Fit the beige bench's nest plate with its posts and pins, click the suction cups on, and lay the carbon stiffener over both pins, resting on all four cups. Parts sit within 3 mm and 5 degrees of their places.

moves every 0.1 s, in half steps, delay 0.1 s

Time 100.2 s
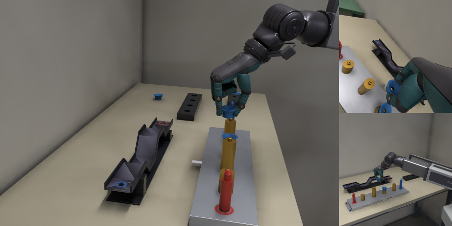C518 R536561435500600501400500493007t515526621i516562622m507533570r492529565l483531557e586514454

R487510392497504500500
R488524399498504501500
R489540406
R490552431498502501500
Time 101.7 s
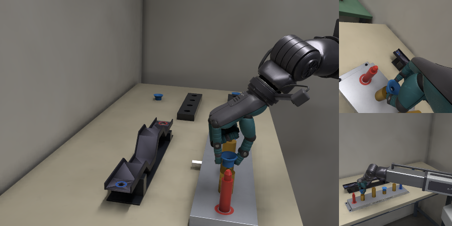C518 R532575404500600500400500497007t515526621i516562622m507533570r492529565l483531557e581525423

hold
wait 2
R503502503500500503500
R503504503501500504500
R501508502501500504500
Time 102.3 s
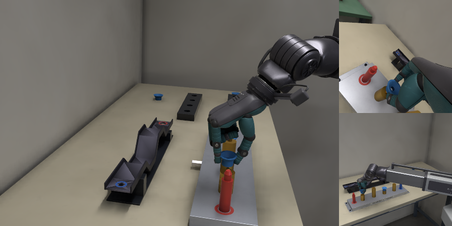C518 R532575405499600500400499497007t515526621i516562622m507533570r492529565l483531557e581525423

R500510503
R500512503
R500510503
R500510503
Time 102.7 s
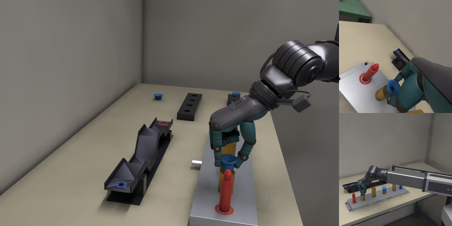C518 R532577405497600501400497497007t515526621i516562622m507533570r492529565l483531557e582528423

R500510503
hold
R500498503
hold
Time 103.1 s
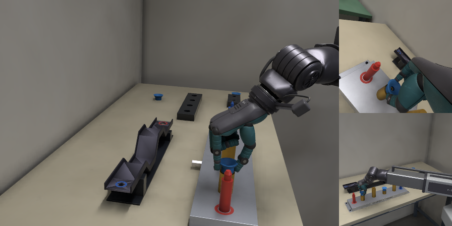C518 R532579405497600501400497497008t516525621i516563622m507533570r492529565l483531557e582529423

hold
hold
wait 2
Rt501512497i501489498r500500498
Rt498489500i499504500
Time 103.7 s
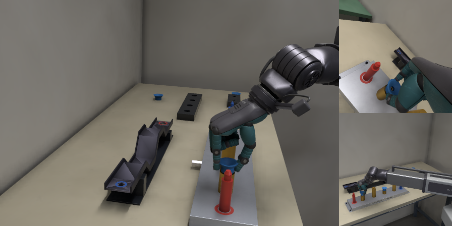C518 R532579405497600501400497497009t516524622i515564622m507533570r492529565l483531557e582529423

hold
Rt499490500
Rt499492500i500504500l501500500
Rt499496500i502504500
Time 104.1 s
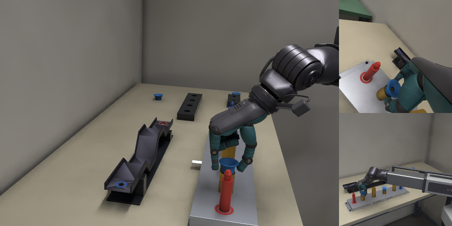C518 R532579405497600501400497497020t514515622i515568623m507533570r492529564l483531557e582529423

Ri502504500
Ri502505500
Ri503504500
hold
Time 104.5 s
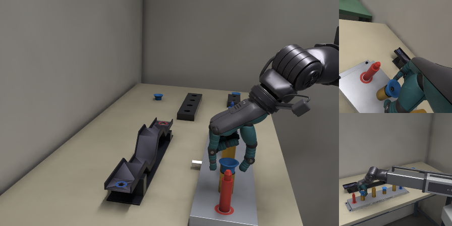C518 R532579405497600501400497497027t513511622i517572623m507533570r492529564l483531556e582529423

Ri503501500
hold
R500496503
R500482503
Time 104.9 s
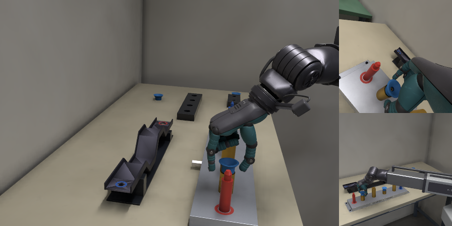C518 R532579405497600501400497497028t513511622i521575623m507533570r492529564l483531556e582529423

R500468503
R502470506499500493500
R505480506498500488500
R504490505
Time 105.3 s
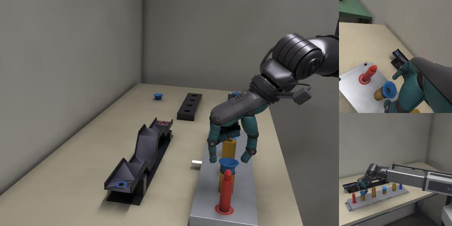C518 R533574405500600500400500497028t513511622i521575623m507533570r492529564l483531556e582525424

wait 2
R500498503
Rt500505500i500492500
Rt503521500i502492500
Rt504531498i501492500
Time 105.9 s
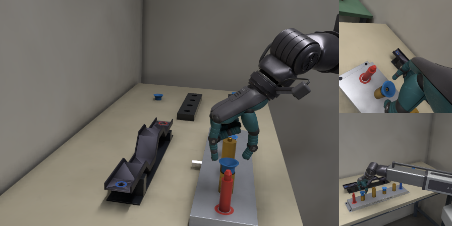C518 R533573405502600500400502497026t513512622i521573623m507533570r492529564l483531556e581523424

Rt504527499i501492500
Ri499492500
Ri499491498
Ri499489497
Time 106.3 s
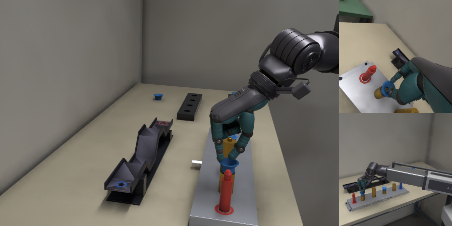C518 R533573405502600500400502497000t517542621i522562623m507533570r492529564l483531556e581523424

hold
hold
Rt500501499
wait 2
R500502503
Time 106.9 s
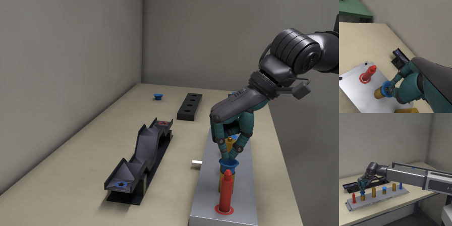C518 R533573405502600500400502497000t517542621i521554621m507533570r492529564l483531556e581523424

R501506502
R503508503
R500510503
R500510503
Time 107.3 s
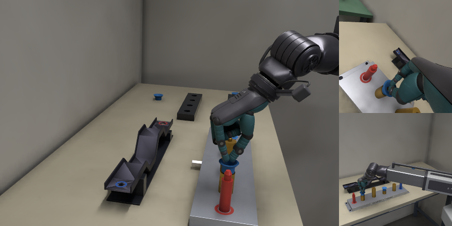C518 R533574405502600500400502497000t517542621i521554621m507533570r492529564l483531556e581524424

R500510503
R500510503
R500514503t500503500
R500518503t499503500
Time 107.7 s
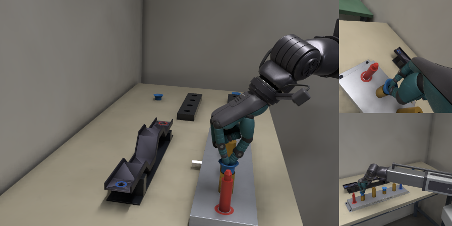C518 R533576405502600500400502497000t518543621i521553620m507533570r492529564l483531556e581525424

R500522503500500497500t499504499i500497499
R497526503t498504499i500494498
R497530503t497504499i499493498
R498500501500500500500i499493497
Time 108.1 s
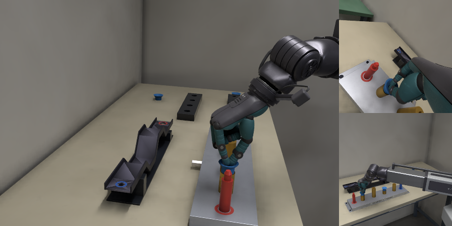C518 R534576405502600500400502497000t518543621i521552620m507533570r492529564l483531556e581526424

Rt496505499i500498499
Rt498503500i500499500
Rt500503499
hold
